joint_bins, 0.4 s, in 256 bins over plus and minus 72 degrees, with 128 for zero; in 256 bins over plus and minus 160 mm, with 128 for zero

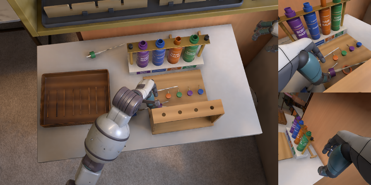R joints 114 79 -96 93 127 -40 -48, 737 -470 269, 23 20 -95, 70 64 31, 47, tips 21 24 154, 30 92 155, 5 92 155. L joints 45 16 -30 116 31 -91 40, 614 -34 79, -22 -34 -91, -97 20 16, 24, tips 22 -27 153, 22 -89 154, 9 -54 93. Torso joints 481. Base. Camera 263 77 1195, 33 -4 -94, -13 -99 0

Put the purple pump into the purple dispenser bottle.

128 128 128 128 128 128 128 102 128 128 128 128 128 128 128 128 128 127 128 128 128 128 129 128 51 128 128 128 128 128 128 128 128 128 128 128 128 128
